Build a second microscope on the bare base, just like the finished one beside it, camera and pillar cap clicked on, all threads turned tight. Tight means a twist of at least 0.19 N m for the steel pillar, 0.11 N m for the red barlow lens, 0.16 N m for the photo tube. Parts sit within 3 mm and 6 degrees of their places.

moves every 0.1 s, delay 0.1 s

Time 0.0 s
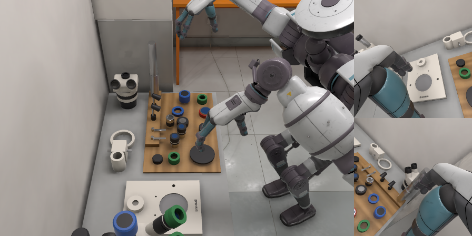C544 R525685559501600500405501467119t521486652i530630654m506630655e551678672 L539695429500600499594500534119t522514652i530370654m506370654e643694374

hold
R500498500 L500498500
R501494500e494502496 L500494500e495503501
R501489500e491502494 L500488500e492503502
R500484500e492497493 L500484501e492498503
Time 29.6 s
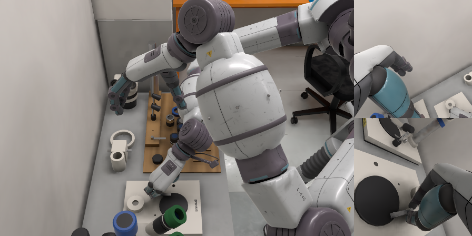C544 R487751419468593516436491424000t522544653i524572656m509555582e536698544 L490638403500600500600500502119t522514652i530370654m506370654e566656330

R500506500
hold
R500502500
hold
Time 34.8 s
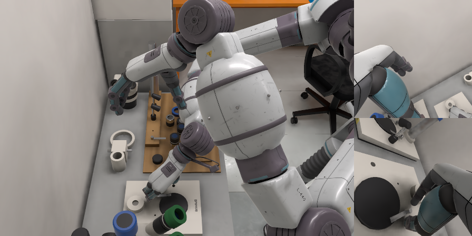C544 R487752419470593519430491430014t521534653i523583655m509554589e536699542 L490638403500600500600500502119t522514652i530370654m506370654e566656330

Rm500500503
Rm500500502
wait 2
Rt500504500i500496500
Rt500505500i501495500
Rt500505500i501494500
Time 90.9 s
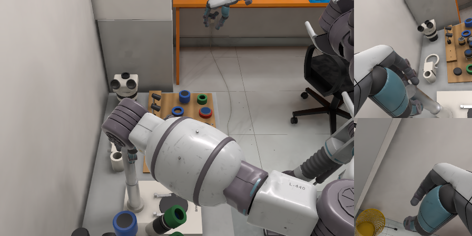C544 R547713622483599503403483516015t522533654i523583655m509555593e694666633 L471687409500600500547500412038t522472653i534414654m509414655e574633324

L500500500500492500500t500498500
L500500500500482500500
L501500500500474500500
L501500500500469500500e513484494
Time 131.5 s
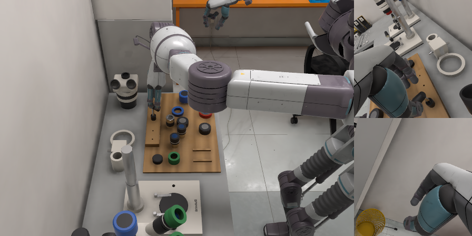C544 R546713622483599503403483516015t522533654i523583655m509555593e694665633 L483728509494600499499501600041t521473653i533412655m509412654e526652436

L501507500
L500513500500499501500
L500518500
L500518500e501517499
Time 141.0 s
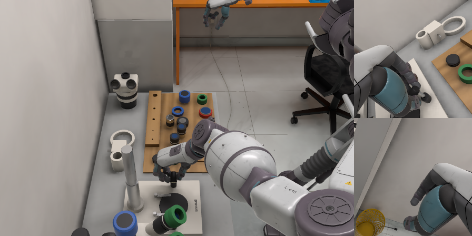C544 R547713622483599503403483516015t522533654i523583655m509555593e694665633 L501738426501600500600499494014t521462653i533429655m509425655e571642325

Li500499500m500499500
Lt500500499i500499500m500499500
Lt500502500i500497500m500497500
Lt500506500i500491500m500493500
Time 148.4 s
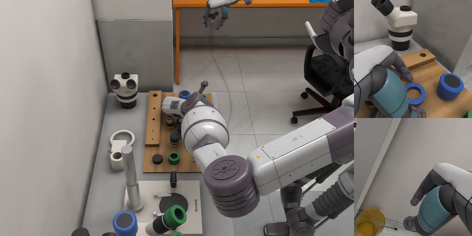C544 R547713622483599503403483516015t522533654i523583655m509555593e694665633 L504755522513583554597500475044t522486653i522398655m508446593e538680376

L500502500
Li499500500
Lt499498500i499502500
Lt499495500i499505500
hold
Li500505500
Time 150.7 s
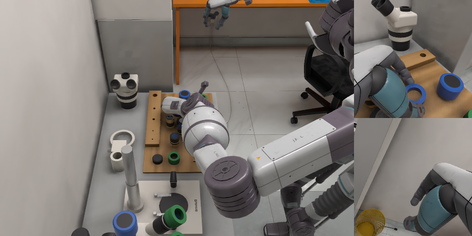C544 R547713622483599503403483516015t522533654i523583655m509555593e694665633 L504755522513583554597501475029t523477653i522411655m508446586e538681376

L499500500m500500496
L500492500
L499482499m500500496e497485497
L497467493500499500500e497473492
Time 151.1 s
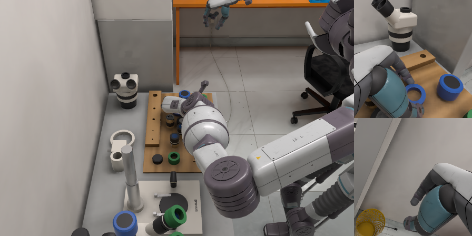C544 R546713622483599503403483516015t522533654i523583655m509555593e694665633 L504752522513583554597501476029t521477653i522411655m509446581e538679375

L496457486500498500500t502482497m500499498e499466484
L493451474500495500500e504466475
L490452463500492500500e509468468
L487455456500489500500e514471463
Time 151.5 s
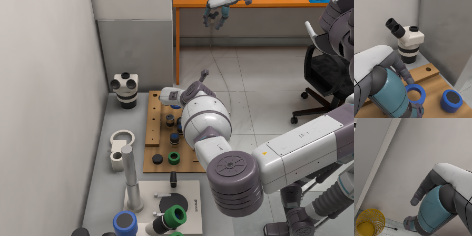C544 R547713622483599503403483516015t522533654i523583655m509555593e694665633 L501733512509583555598501482029t521477653i522411655m508445579e539666366

L486458452500488500500e518473463
L486462450500488500500e521475462
L486463449500487500500e523476463
L486465448499487499500e524478465
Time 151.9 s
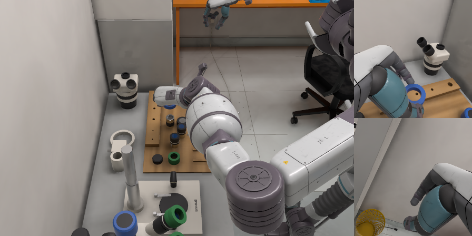C544 R547713622483599503403483516015t522533654i523583655m509555593e694665633 L495717492498583556600502500029t521477653i522411655m508445579e548656350

L486465447499487500500e526479466
L486468446499487500500e527480467
L486467446500487500500e528481469
L485467446500487500500t503482497e528482472
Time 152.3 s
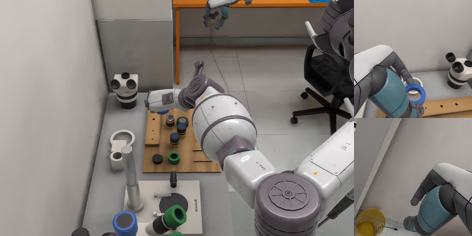C544 R547713622483599503403483516015t522533654i523583655m509555593e694665633 L489703470488583554598502519029t521477653i522411655m508445579e559647336

L485467446500486500500e528484474
L485468446499486500500e528485476
L485468446499486500500e527486479
L485468447499486500500e526488480
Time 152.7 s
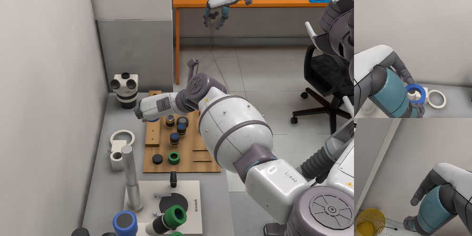C544 R547713622483598503403483516015t522533654i523583655m509555593e694665633 L483689447477583551593502538029t522477653i522411655m508445579e571641326

L485470447500486499500e524489483
L485470446500486500500e523488486
L485470446499485500500
L485474448499485500500
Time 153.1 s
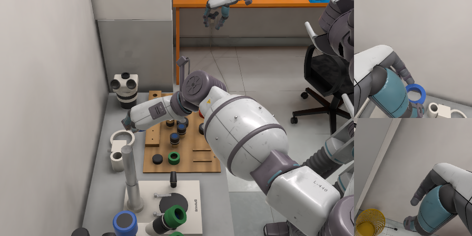C544 R547713622483598503403483516015t522533654i523583655m509555593e694665633 L476677424468583546583502556029t522477653i522411655m508445579e581637319

L486481453499485500500
L488493464499487500500
L492504475499489500500e503499498
L496514488
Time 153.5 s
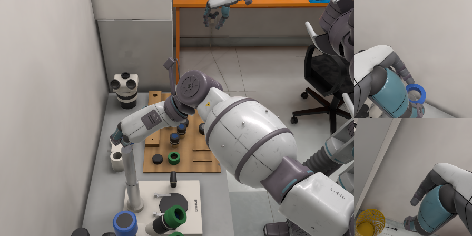C544 R547713622483599503403483516015t522533654i523583655m509555593e694665633 L472673408460583539571501570029t522477653i522411655m508445579e585637316

L498515496
L500511500
L500504501
hold
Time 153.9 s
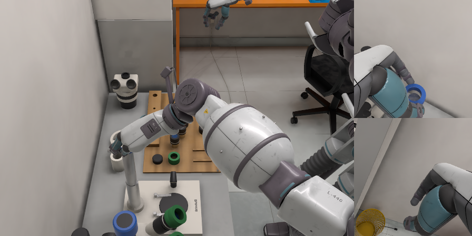C544 R547713622483599503403483516015t522533654i523583655m509555593e694665633 L471677407459583538570502571029t522477653i522411655m508445579e585638316

hold
L500502500501500500500
L500504500502500500500
L500505499
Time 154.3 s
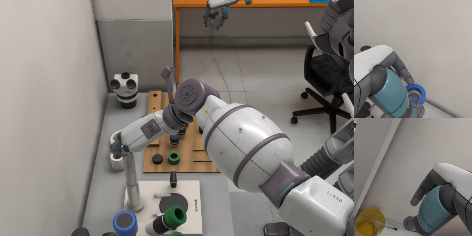C544 R547713622483599503403483516015t522533654i523583655m509555593e694665633 L471678407460583539570501571029t522477653i522411655m508445579e585638316

L500504500501500500500
L500504500
L500504500
L500505500
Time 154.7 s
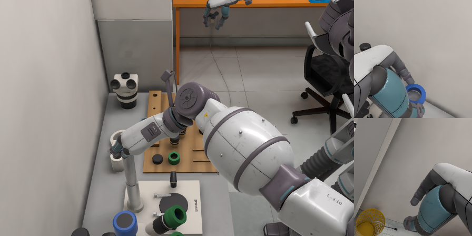C544 R547713622483599503403483516015t522533654i523583655m509555593e694665633 L471680407460583539570500571029t522477653i522411655m508445579e585639316

L500504500
hold
L500500500
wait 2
L500510500
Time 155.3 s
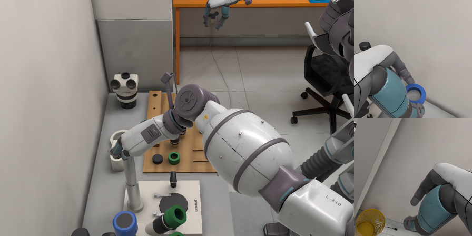C544 R547713622483599503403483516015t522533654i523583655m509555593e694665633 L471681407459583539570501571029t522477653i522411655m508445579e585640316

L500520500
L500528500t503482497e499507500
L500529500e499508500
L500531500e499509500
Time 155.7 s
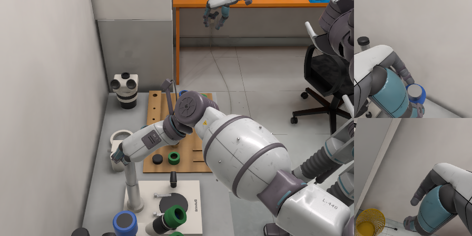C544 R547713622483599503403483516015t522533654i523583655m509555593e694665633 L471689407460583539570500571029t523477653i522411655m508445579e585643316

L500532500e499511500
L500531500e498511501
L501532500e498512501
L500532500e498512501
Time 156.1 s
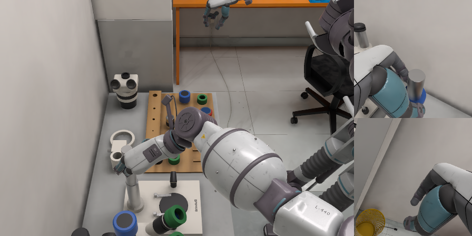C544 R547713622483599503403483516015t522533654i523583655m509555593e694665633 L471702407460583539570501571029t524477653i522411655m508445579e584648316

L500530500e498511501
L500527500e498510501
L500522500e498508501
L500513500
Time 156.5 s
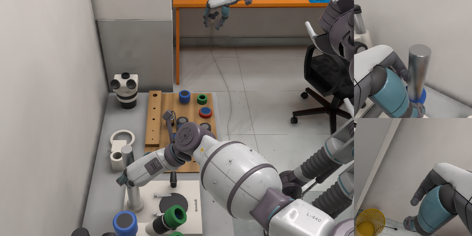C544 R547713622483599503403483516015t522533654i523583655m509555593e694665633 L471714407459583539570501571029t524477653i522411655m508445579e583651317

L501511500
hold
hold
hold
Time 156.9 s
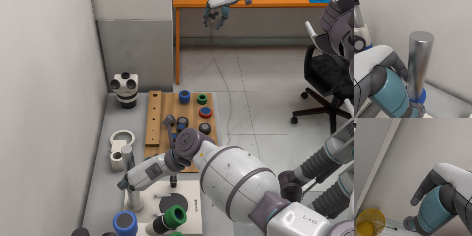C544 R547713622483599503403483516015t522533654i523583655m509555593e694665633 L471717407459582539570501571029t524477653i522411655m508445579e583652317

Lt500486498i501512498
Lt500495499i500504499
Lt500501500i500499500
hold
Lt500501500
Lt500501500i500499500
Lt500503500i500497500
Lt499506500i499492500m500501504
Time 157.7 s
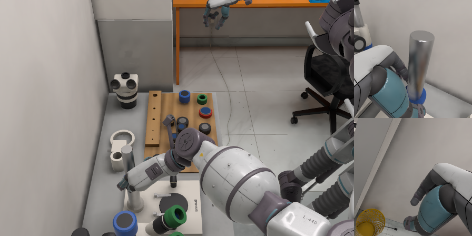C544 R547713622483599503403483516015t522533654i523583655m509555593e694665633 L471717407459583539570501571034t524480653i522408655m508445579e583653317

Lt499509500i500489500m500501508
Lt499505500i500492500m500502509
Lt499502500m500500508
Lt499499500m500500506
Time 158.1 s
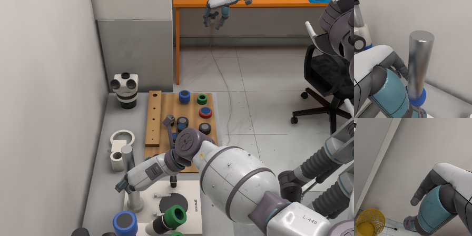C544 R547713622483599503403483516015t522533654i523583655m509555593e694665633 L471717407459583539570501571044t523487653i522398655m508447588e583653317

Lm500499504
hold
Lm500500501
Lm500500501
hold
L500500499
L502495497
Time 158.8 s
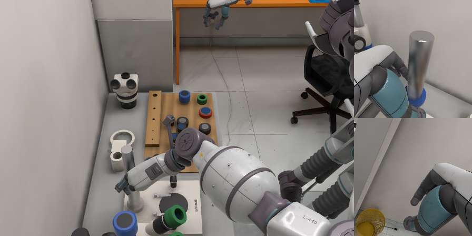C544 R547713622483599503403483516015t522533654i523583655m509555593e694665633 L471717407459583539570501571044t522486653i522398655m508446593e583653317

L505490495
L507485493
L508484492
L508485493
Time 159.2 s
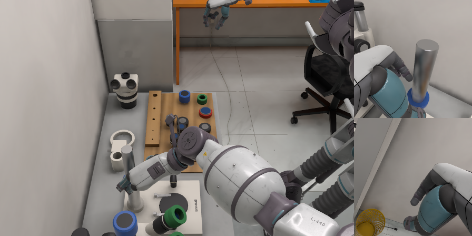C544 R547713622483599503403483516015t522533654i523583655m509555593e694665633 L473712404459582539570501571044t522486653i522398655m508446593e587651315

L506488495
L503494497
hold
L500500500
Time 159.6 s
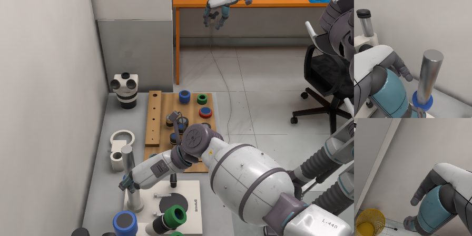C544 R547713622483599503403483516015t522533654i523583655m509555593e694665633 L475709403459583539570501571044t522486653i522398655m508446593e590650313

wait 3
Lt500501500i500498500m500500501
Lt499507501i502491501m499499514
Lt499516501i506482501m498482541
Lt500523499i508481500m499455556
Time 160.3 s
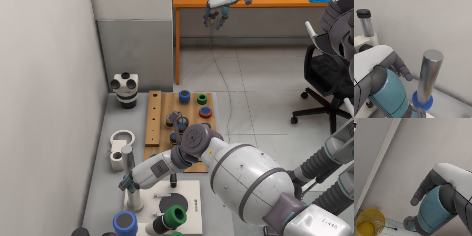C544 R547713622483599503403483516015t522533654i523583655m509555593e694665633 L475709403459583539570501571051t521490654i523392655m508446601e590650313

Lt501521498i509485499m501431546
Li507489498m502446521
Lm502465503
Lm501486499
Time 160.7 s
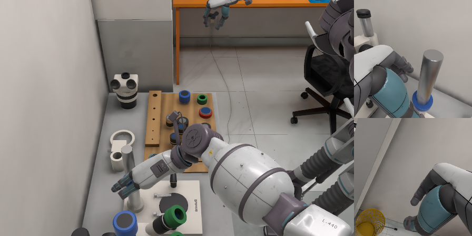C544 R547713622483599503403483516015t522533654i523583655m509555593e694665633 L475709403459583539570501571117t522513652i533372654m508380655e590650313

hold
L498495502t499497501i500503501m500507500
L495487506499501500500t499494501i500507501m500512500e493491504
L490475511496504499500t500490501i500510501m500512500
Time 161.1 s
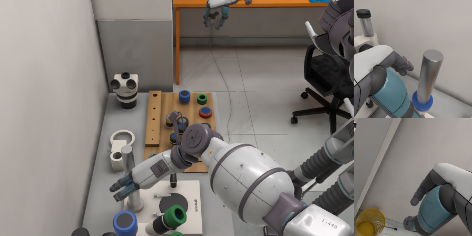C544 R547713622483599503403483516015t522533654i523583655m509555593e694665633 L475708403459583539570501571119t522513652i534372654m509375654e588649314

L485463514492508497500t500489501i500511500m500510500
L483462520488512495500t500489500i500510499m500509500
L484467527486514495500t500493500i500510499m500510500e469475522
L487483537484515494500i500510500m500511500e463477527
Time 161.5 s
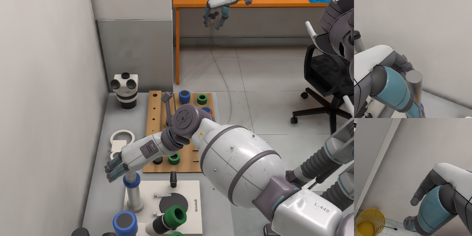C544 R547713622483599503403483516015t522533654i523583655m509555593e694665633 L469694410468589533579505561091t521499656i533387655m509389654e579640320

L489498546483516494500t500499498i500506500m500505500e457480535
L490512552483516494500t500495499i500506500m500505500e453485542
L491522555484515494500t500492500i500505500e454491544
L492530554485514494500t500490500e454497549
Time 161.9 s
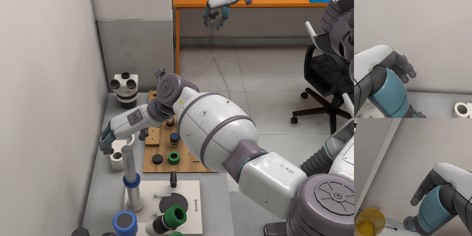C544 R547713622483599503403483516015t522533654i523583655m509555593e694665633 L465695428482597517591510540078t521495653i533395654m509397654e560634336

L491533552486513494500t500494500e457500550
L488534550487512495500t500495500i500501500e460503552
L486537548487511495500t500497500i500503500m500502500e463505554
L482538546487511495500t500499500i500501500m500501500e466508556
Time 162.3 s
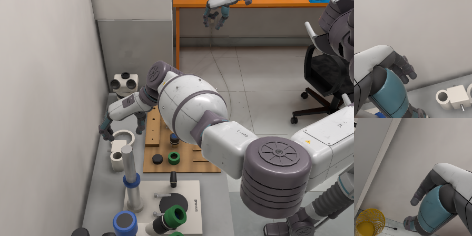C544 R547713622483599503403483516015t522533654i523583655m509555593e694665633 L461709449493600499598507521068t521487653i533398655m509398654e543635358

L479541543488512495500t500499500e469512557
L478542536490510496500e475516551
L480540525491508497500e482518542
L486535514494506498500e489518528
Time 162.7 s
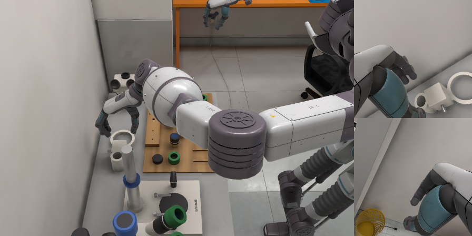C544 R546713622483599503403483516015t522533654i523583655m509555593e694665633 L453726465499598482600502505066t522486653i533399655m509399655e532640379

L494528505e495515513
L499519500e498511503
hold
L500501499
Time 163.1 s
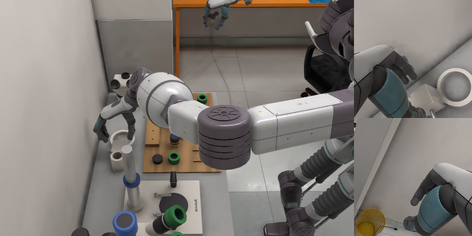C544 R547713622483599503403483516015t522533654i523583655m509555593e694665633 L451736467500598478600500501066t521486653i533399655m509399655e531645383

hold
hold
L500508500
L499515500
